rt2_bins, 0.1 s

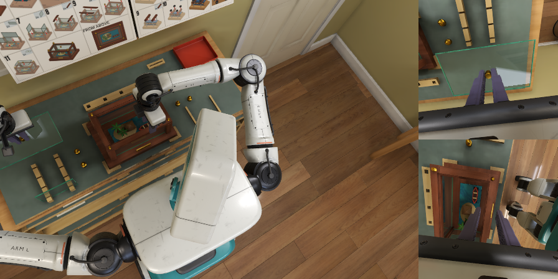R 388 -29 196, 0 0 -100, -100 -8 0, 37. L 516 365 168, 15 1 -99, -8 100 0, 15. Base. Camera -20 146 1237, 24 -30 -92, -45 -87 17

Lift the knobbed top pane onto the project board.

0 128 128 128 128 128 128 182 134 133 112 128 128 128 254 128 128 128
